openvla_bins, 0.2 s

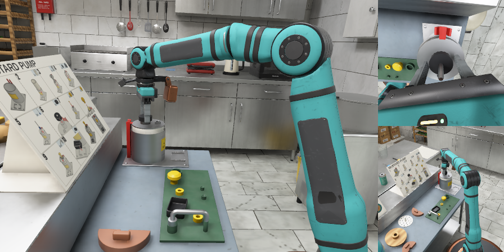R -172 -36 1037, -5 95 30, -34 -30 89, 64. Camera 469, 5 -95 -31

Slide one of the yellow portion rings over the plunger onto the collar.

130 108 120 129 124 128 148
